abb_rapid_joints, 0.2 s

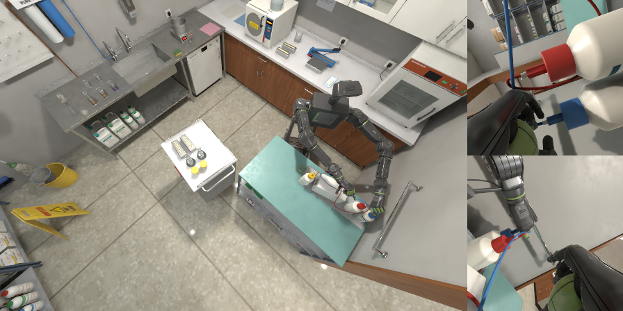R joints 97 -8 -105 45 -117 11 -162, 701 197 244, 65 24 -72, 31 78 54, 71, tips 15 -12 123, 16 105 124, 6 43 74, -10 40 66, -21 39 60. L joints 89 48 -99 55 23 -7 0, 772 452 208, 75 57 -32, -63 77 -11, 17, tips 17 -24 106, 17 -69 107, 6 -43 74, -10 -41 66, -22 -39 60. Torso joints 431. Base. Camera 1135 -528 1513, -39 -9 -91, -24 97 1
T_ROB_R: MoveAbsJ [97.1,-7.6,-104.8,45.3,-117.2,11.3,-161.8], vmax, fine, tool0;
T_ROB_R: g_MoveTo 71.0;
T_ROB_R: Set_thumb [14.7,-11.8,122.7];
T_ROB_R: Set_index [15.6,105.1,123.9];
T_ROB_R: Set_middle [6.1,43.2,73.8];
T_ROB_R: Set_ring [-9.6,40.2,65.9];
T_ROB_R: Set_little [-21.1,38.8,59.6];
T_ROB_L: MoveAbsJ [88.7,47.6,-99.1,55.3,22.5,-7.2,0.4], vmax, fine, tool0;
T_ROB_L: g_MoveTo 17.2;
T_ROB_L: Set_thumb [16.7,-23.9,106.3];
T_ROB_L: Set_index [17.0,-69.2,107.3];
T_ROB_L: Set_middle [5.8,-43.0,73.9];
T_ROB_L: Set_ring [-9.8,-40.6,65.6];
T_ROB_L: Set_little [-21.7,-38.9,59.8];
Set_torso [430.9];
Set_base [0.0,0.0,0.0];

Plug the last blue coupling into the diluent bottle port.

T_ROB_R: MoveAbsJ [97.0,-7.5,-104.7,45.5,-117.5,11.4,-161.6], vmax, fine, tool0;
T_ROB_R: g_MoveTo 70.9;
T_ROB_R: Set_thumb [14.7,-11.9,122.7];
T_ROB_R: Set_index [15.5,105.3,123.9];
T_ROB_R: Set_middle [6.1,43.2,73.9];
T_ROB_R: Set_ring [-9.7,40.3,65.9];
T_ROB_R: Set_little [-21.3,39.3,59.3];
T_ROB_L: MoveAbsJ [91.8,47.4,-106.4,52.6,26.2,0.9,0.6], vmax, fine, tool0;
T_ROB_L: Set_thumb [16.7,-23.8,106.3];
T_ROB_L: Set_index [16.6,-69.6,107.1];
T_ROB_L: Set_middle [5.7,-43.2,74.1];
T_ROB_L: Set_ring [-9.9,-40.4,65.9];
T_ROB_L: Set_little [-21.4,-39.3,59.3];
